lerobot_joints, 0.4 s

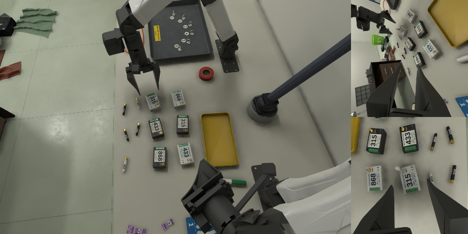R joints 11 29 88 64 59 89, 418 -106 879, -12 50 -86, 98 19 -2, 68. L joints -18 -18 120 67 36 18, 277 219 994, 36 -73 -58, -33 48 -81, 34. Camera 355 299 1477, -3 -42 -90, -99 12 -2
{"right_j1.pos": 10.6, "right_j2.pos": 29.1, "right_j3.pos": 88.2, "right_j4.pos": 64.2, "right_j5.pos": 59.3, "right_j6.pos": 89.4, "right_grip.pos": 91, "left_j1.pos": -18.4, "left_j2.pos": -18.0, "left_j3.pos": 120.3, "left_j4.pos": 66.9, "left_j5.pos": 36.3, "left_j6.pos": 17.9, "left_grip.pos": 45}

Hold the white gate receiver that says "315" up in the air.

{"right_j1.pos": 13.3, "right_j2.pos": 32.1, "right_j3.pos": 92.7, "right_j4.pos": 57.9, "right_j5.pos": 59.3, "right_j6.pos": 89.4, "right_grip.pos": 91, "left_j1.pos": -8.8, "left_j2.pos": -21.1, "left_j3.pos": 119.7, "left_j4.pos": 63.1, "left_j5.pos": 39.1, "left_j6.pos": 17.9, "left_grip.pos": 45}
